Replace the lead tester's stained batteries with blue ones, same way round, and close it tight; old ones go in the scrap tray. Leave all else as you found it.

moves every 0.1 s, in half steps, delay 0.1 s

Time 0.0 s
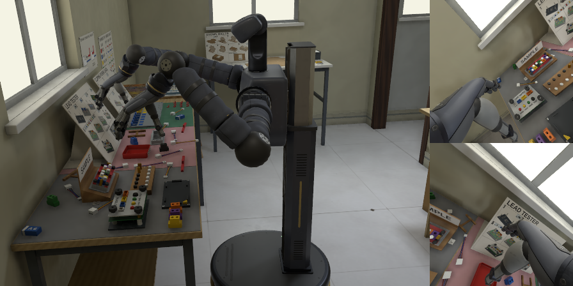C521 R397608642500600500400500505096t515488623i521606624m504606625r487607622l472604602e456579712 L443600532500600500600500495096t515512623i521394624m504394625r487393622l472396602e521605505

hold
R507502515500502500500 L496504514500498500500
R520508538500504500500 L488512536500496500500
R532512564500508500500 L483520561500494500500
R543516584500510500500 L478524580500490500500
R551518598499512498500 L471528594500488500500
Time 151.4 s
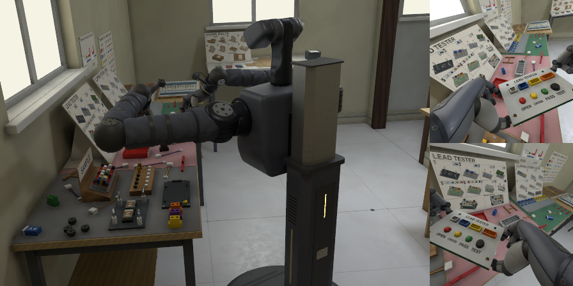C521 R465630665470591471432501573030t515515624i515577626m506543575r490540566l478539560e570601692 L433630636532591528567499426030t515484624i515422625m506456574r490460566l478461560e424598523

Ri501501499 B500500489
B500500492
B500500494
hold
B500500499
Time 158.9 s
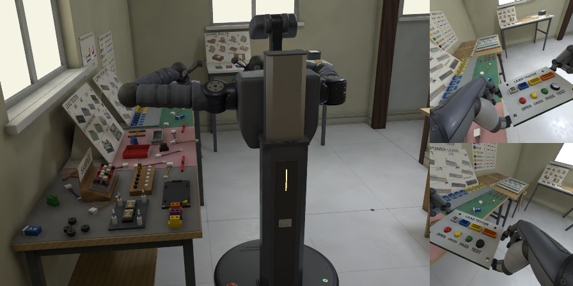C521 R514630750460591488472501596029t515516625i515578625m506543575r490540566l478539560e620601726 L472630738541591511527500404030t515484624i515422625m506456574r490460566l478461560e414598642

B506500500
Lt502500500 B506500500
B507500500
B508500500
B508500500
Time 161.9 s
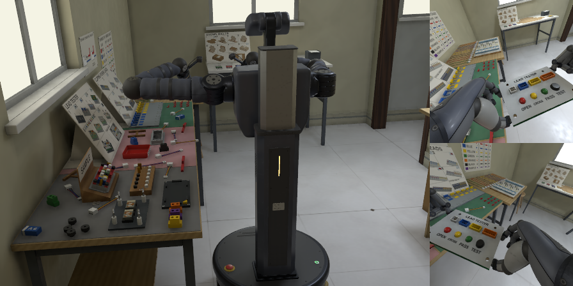C521 R512630781460591488472501596029t515516625i515578625m506543575r490540566l478539560e618601757 L470630769541591511527500404030t514484625i515422626m506456574r490460566l478461560e412598673

Rt503500500 B508500500
Lt503500500 B508500500
Rt503500499 Lt503500499i501500500 B507500500
B506500500
B506500500
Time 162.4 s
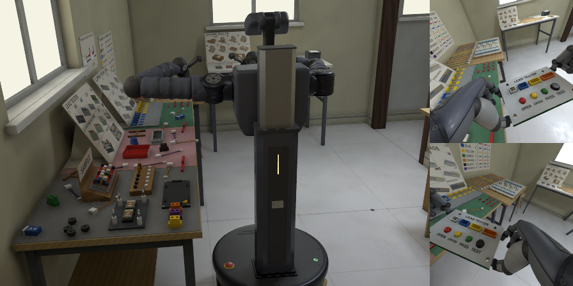C521 R512630785460591488472501596029t515516624i515578625m506543575r490540566l478539560e618601761 L470630773541591511527499404030t515484624i515422626m506456574r490460566l478461560e411598677

B505500500
Lt502501500 B505500500
Li501501500 B504500500
B504500500
hold
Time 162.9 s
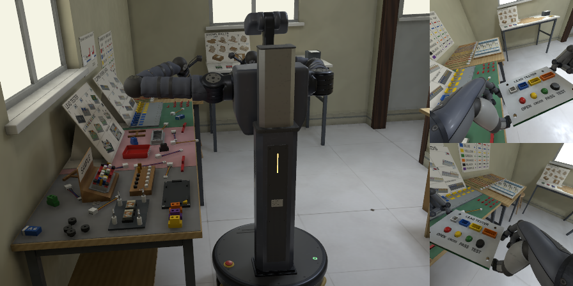C521 R511630788460591488472501596029t515516624i515578625m506543575r490540566l478539560e618601764 L470630776541591511527499404030t515484624i515422626m506456574r490460566l478461560e411598680

Lt503501501 B502500500
Rt502499501 B502500500
hold
Ri501500501 Li501500500
B501500500
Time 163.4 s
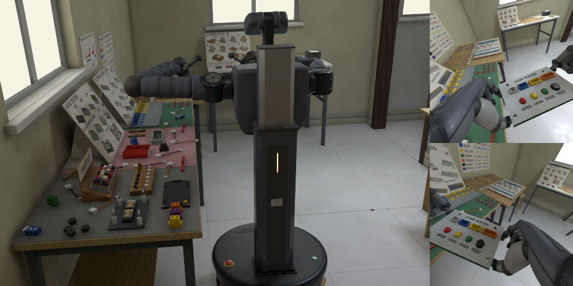C521 R511630789460591488472501596030t515516625i515578625m506543575r490540566l478539560e618601765 L470630777541591511527499404030t515485625i515423625m506456574r490460566l478461560e411598681

Rt503500500 B502500500
Lt502500500 B503500500
Li501499500 B504500500
Ri501500500 B506500500
Ri501500499 Lt502500500 B507500500
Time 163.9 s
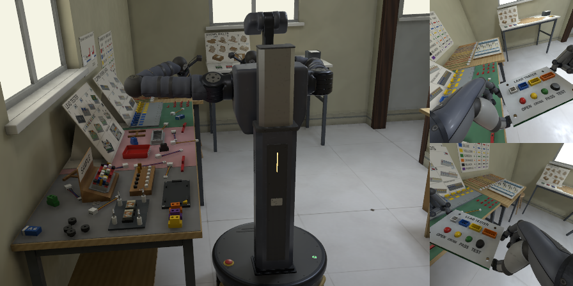C521 R511630790460591488472501596029t515516625i515578626m506543575r490540566l478539560e618601766 L470630778541591511527500404030t515484625i515423625m506456574r490460566l478461560e411598682

B508500500
B509500500
B509500500
B510500500
B510500500
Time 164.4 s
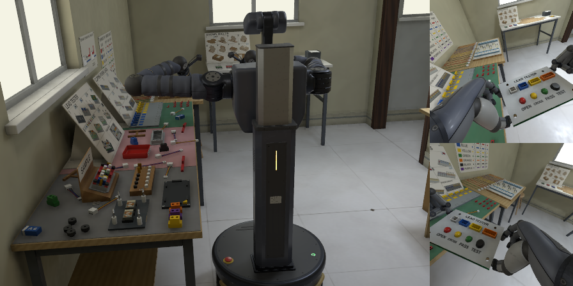C521 R511630795460591488472501596029t515516625i515577625m506543575r490540566l478539560e618601771 L469630783541591511527500404030t515484625i515422625m506456574r490460566l478461560e411598687

B510500500
B510500500
B510500500
B510500500
B509500500
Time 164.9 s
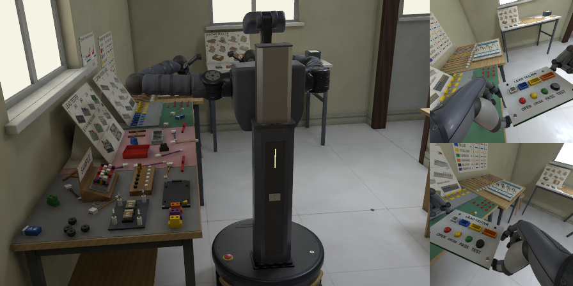C521 R511630800460591488472501596029t515516625i515578625m506543575r490540566l478539560e617601776 L469630788541591511527500404030t515484625i515422625m506456574r490460566l478461560e410598692

B508500500
Lt503500499 B507500500
Ri501501501 B505500500
Rt503500499 B504500500
B503500500
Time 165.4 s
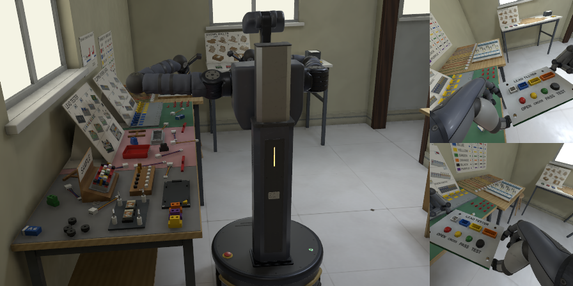C521 R510630804460591488472501596029t515516625i515578625m506543575r490540566l478539560e617601780 L469630792541591511527499404030t515484624i515422625m506456574r490460566l478461560e410598696

Lt502501501
B501500500
B502500500
Rt502499501 Li501501500 B503500500
Ri500499500 B504500500
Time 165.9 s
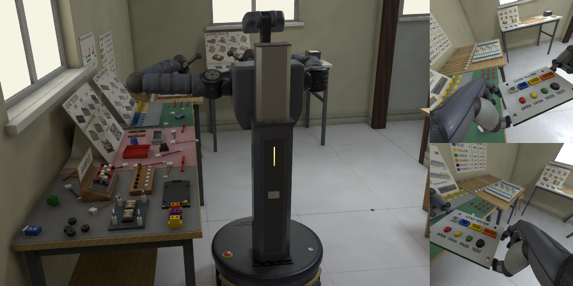C521 R510630805460591488472500596029t515516623i515578626m506543575r490540566l478539560e617601782 L469630793541591511527500404030t515484624i515422625m506456574r490460566l478461560e410598697

B505500500
B506500500
B507500500
Rt503500500 B509500500
Ri501500499 Li501500501 B510500500
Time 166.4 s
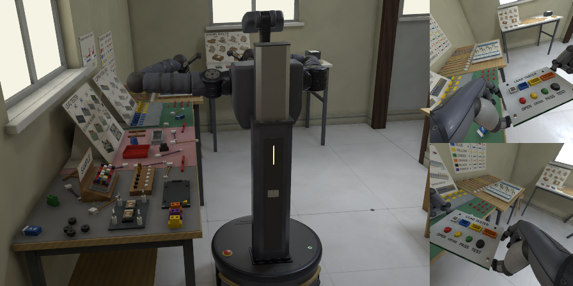C521 R510630808460591488472500596030t515516624i514577626m506543575r490540566l478539560e617601785 L468630796541591511527500404030t515484624i515423625m506456574r490460566l478461560e410598700

B510500500
B510500500
Ri501501500 B510500500
Rt503501501 Li501500500 B510500500
B510500500
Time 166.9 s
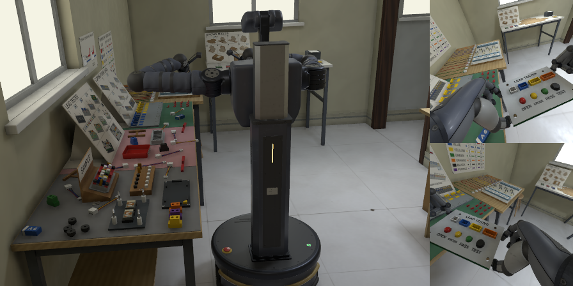C521 R510630813460591488472501596029t515516624i515577625m506543575r490540566l478539560e616601790 L468630801541591511527500404030t515484624i515422626m506456574r490460566l478461560e410598706

B510500500
Rt503500500i501500501 B509500500
Ri502500501 Li501500499 B508500500
B507500500
Lt503500500 B506500500
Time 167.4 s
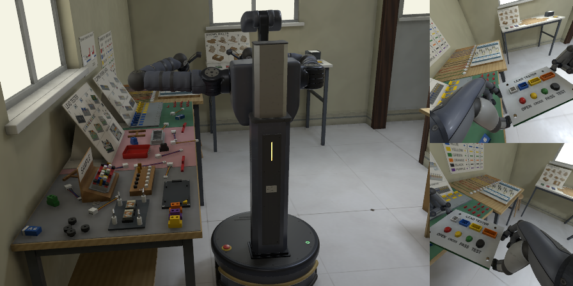C521 R509630819460591488472501596029t515516625i515578626m506543575r490540566l478539560e616601795 L468630807541591511527500404030t515484624i515423625m506456574r490460566l478461560e409598711

B505500500
hold
B502500500
Rt503500499 Li501500501
B501500500
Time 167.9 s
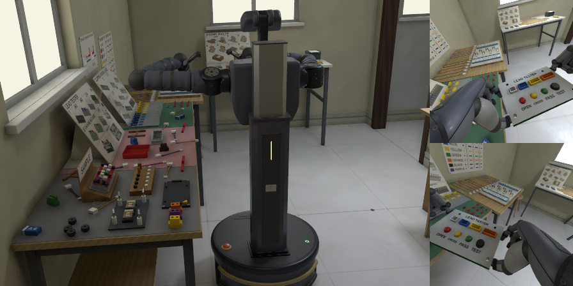C521 R509630821460591488472501596029t515516625i515578626m506543575r490540566l478539560e616601797 L468630809541591511527500404030t515484624i515422625m506456574r490460566l478461560e409598713

Rt503499500 B503500500
Ri501499500 B505500500
B507500500
B508500500
B509500500
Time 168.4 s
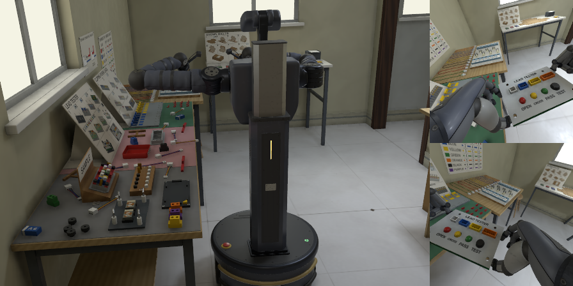C521 R509630823460591488472501596029t515516624i515577626m506543575r490540566l478539560e616601799 L468630811541591511527500404030t515484624i515422626m506456574r490460566l478461560e409598715

Ri501500500 Lt502500501 B510500500
Ri500500499 Li501500500 B510500500
Ri500501500 B509500500
Lt502500500 B508500500
B507500500
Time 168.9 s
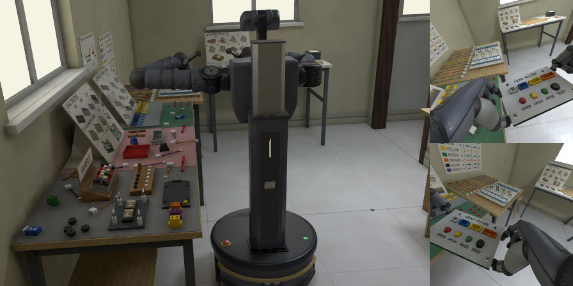C521 R509630829460591488472501596030t515516624i515578625m506543575r490540566l478539560e616601805 L467630817541591511527499404030t515484625i515422626m506456574r490460566l478461560e409598720

B506500500
Rt502500500 B504500500
hold
Ri501500500
Lt502500499 B500500503
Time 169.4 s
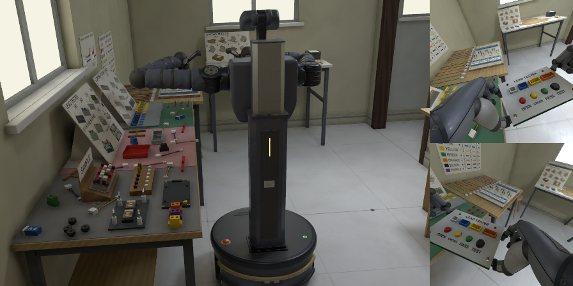C521 R509630831460591488472501596029t515516624i515578625m506543575r490540566l478539560e615601807 L467630819541591511527499404030t515484625i515422626m506456574r490460566l478461560e409598723

B500500506
B500500509
Lt502501500 B500500511
B500500513
Li501501499 B500500514
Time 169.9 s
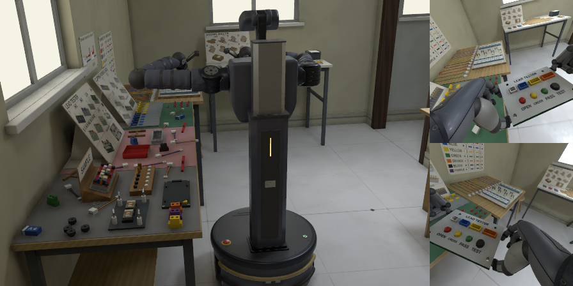C521 R505630829460591486469501595029t515516624i515578625m506543575r490540566l478539560e613601809 L464630816540591512529500404030t515484624i515422626m506456574r490460566l478461560e408598720

B500500515
B500500516
B500500517
B500500517
Lt502500501i500500501 B500500516
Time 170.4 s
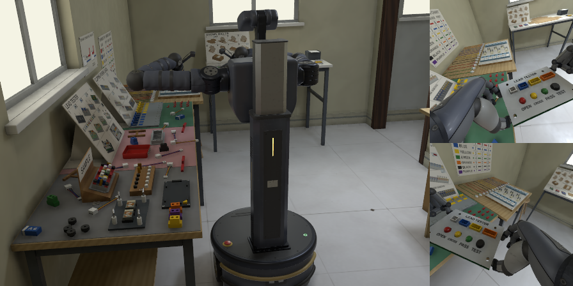C521 R498630827461591484463501593029t515516624i515578625m506543575r490540566l478539560e607601812 L457630811540591514535500406030t515484624i515423624m506456574r490460566l478461560e408598711

B500500515
Rt503500501 Li501499501 B500500513
B500500512
B500500510
Rt503500500i501500501 Li501500500 B500500507
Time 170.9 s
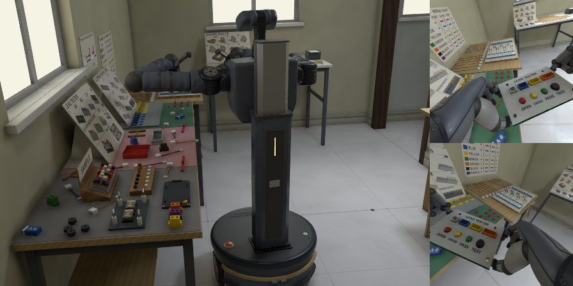C521 R491630824462591482458501591029t515516625i515578625m506543575r490540566l478539560e601601815 L452630806539591516540500408030t515484625i515422626m506456574r490460566l478461560e407598704

B500500504
hold
Ri501500500 B500500502
B500500503
B500500506
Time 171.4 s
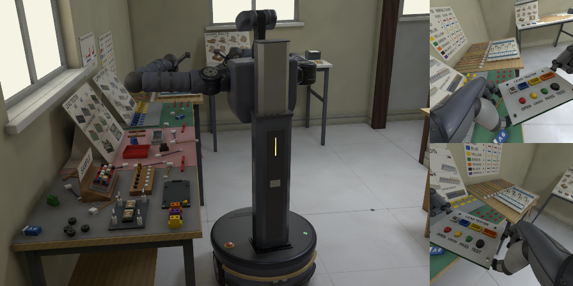C521 R490630823462591482457501590029t515516625i515578626m506543575r490540566l478539560e599601816 L450630805539591517541500409030t515484625i515422625m506456574r490460566l478461560e407598701

Lt503501499 B500500509
Rt503500499 B500500511
Ri501500499 B500500513
Li501501500 B500500514
B500500516
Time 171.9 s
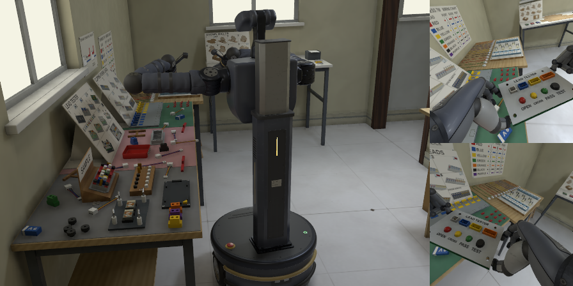C521 R485630821463591480454501589029t515516624i515578625m506543575r490540566l478539560e595601818 L447630801538591519545500411030t515484624i515422625m506456574r490460566l478461560e408598696

Lt502500501 B500500516
B500500517
Rt503500501i501500501 Li501500500 B500500516
B500500516
B500500515
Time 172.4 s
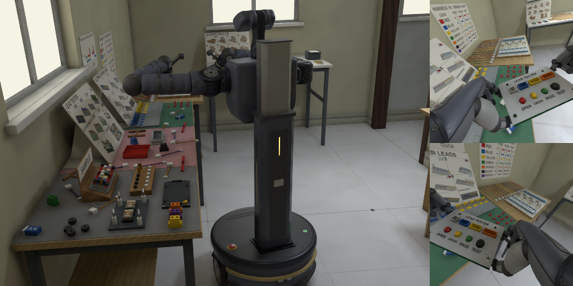C521 R478630817464591478448501586029t515516624i515578625m506543575r490540566l478539560e588601821 L441630794537591521550500414030t515484624i515423625m506456574r490460566l478461560e408598688

B500500514
B500500511
B500500509
B500500507
B500500505
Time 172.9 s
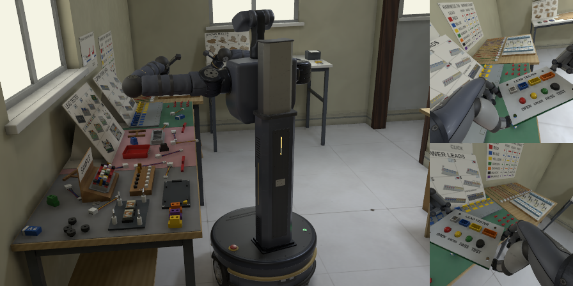C521 R473630813465591476444501583029t515516624i515578626m506543575r490540566l478539560e582601822 L437630789536591522554500416030t515484624i515423625m506456574r490460566l478461560e409598681

hold
Ri501500500 B500500501
B500500503
B500500506
Rt502500500 B500500509
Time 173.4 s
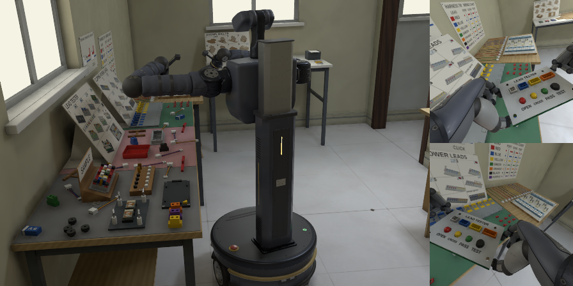C521 R472630813466591476444501583029t515516624i515578626m506543575r490540566l478539560e581601823 L436630788535591523555500416030t515484624i515423625m506456574r490460566l478461560e410598679

B500500511
Li501499501 B500500513
B500500515
B500500516
B500500517
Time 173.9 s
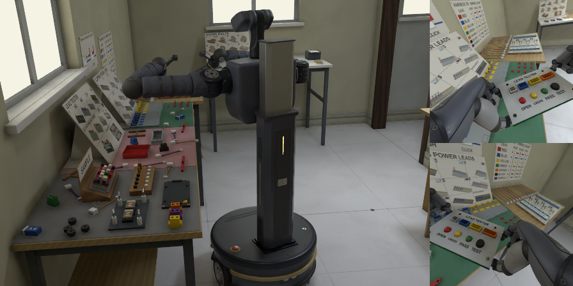C521 R467630809467591474440501580029t515516624i515578625m506543575r490540566l478539560e576601824 L433630783534591524558500419030t515484625i515422626m506456574r490460566l478461560e411598673

Li501500500 B500500517
B500500516
B500500515
B500500515
B500500513
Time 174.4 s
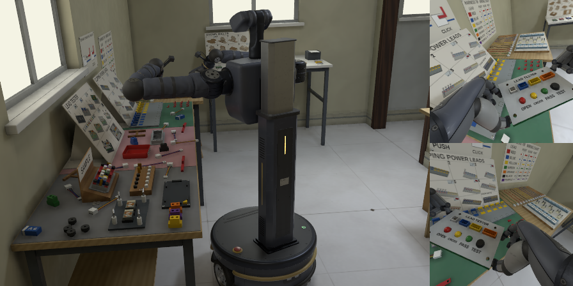C521 R461630803469591472435501576029t515516624i515578625m506543575r490540566l478539560e568601826 L427630775533591527564500423030t515484625i515422626m506456574r490460566l478461560e413598665

Li501501499 B500500511
B500500509
B500500507
Rt503499500
Ri501500499 Li501500500 B500500501
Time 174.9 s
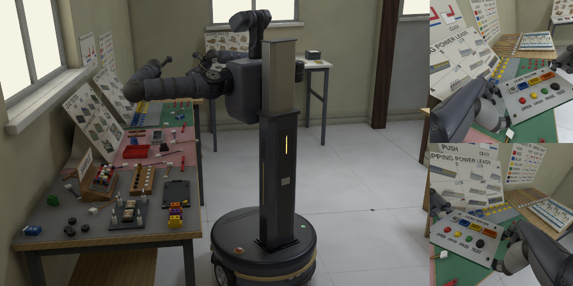C521 R457630800470591471432501573029t515516624i515578625m506543575r490540566l478539560e563601826 L425630771532591528567500425030t515484625i515423625m506456574r490460566l478461560e415598659

Lt502500499 B500500502
B500500504
B500500507
Ri500501501 Lt502500500 B500500510
Rt502500500 Li501500501 B500500512
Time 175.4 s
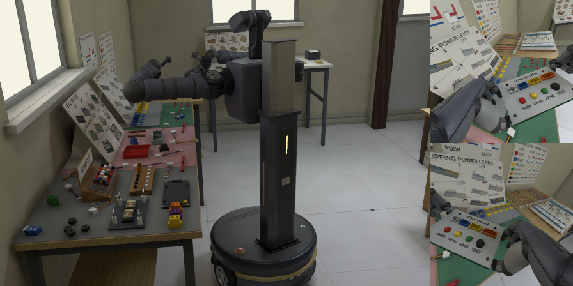C521 R456630799470591471431501573030t515516624i515577624m506543575r490540566l478539560e562601826 L424630769531591528567500426030t515484624i515423625m506456574r490460566l478461560e415598658

Lt502500501 B500500513
B500500515
B500500516
Ri501500500 B500500516
Lt502501500 B500500516
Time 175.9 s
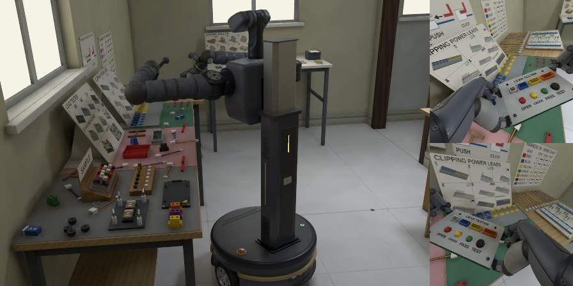C521 R450630793472591469427501568029t515516624i515578625m506543575r490540566l478539560e555601827 L421630762530591530572500430030t515484624i515422626m506456574r490460566l478461560e418598651

B500500517
B500500516
B500500514
B500500512
Ri502500501 B500500511
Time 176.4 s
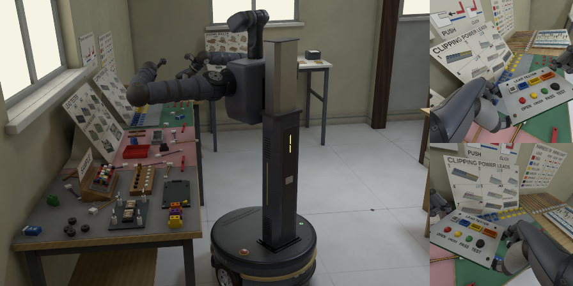C521 R445630787474591467423501564029t515516624i515578625m506543575r490540566l478539560e548601827 L417630754528591532576500435030t515484624i515422626m506456574r490460566l478461560e422598643

B500500509
B500500506
Ri501500500 B500500503
Rt503500501 B500500502
B500500502
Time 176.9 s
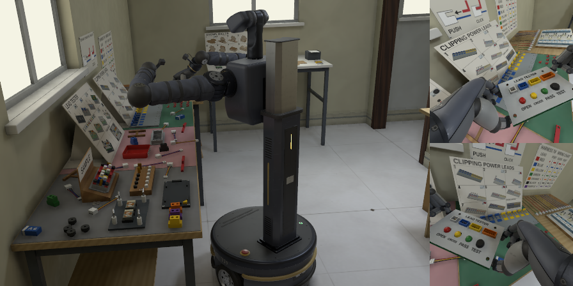C521 R443630785474591467422501562029t515516624i515578626m506543575r490540566l478539560e544601827 L416630751527591532577500437030t515484624i515423626m506456574r490460566l478461560e423598639

Li501500499 B500500504
Rt503500500 B500500507
Lt503500501 B500500510
B500500512
B500500514
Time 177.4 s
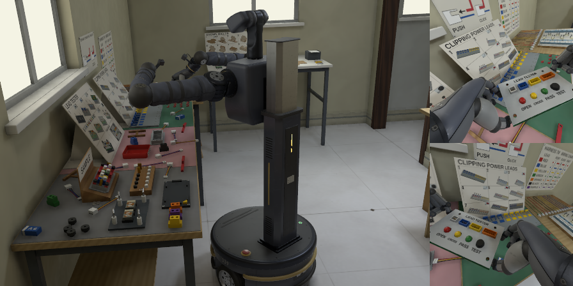C521 R442630783475591466420501561029t515516625i515578626m506543575r490540566l478539560e542601827 L415630748526591533579500438030t515484624i515423625m506456574r490460566l478461560e425598637

Ri501500499 Li501500501 B500500515
B500500516
Rt502500499 Li501500501 B500500516
Ri500501500 Lt502500499 B500500516
B500499516
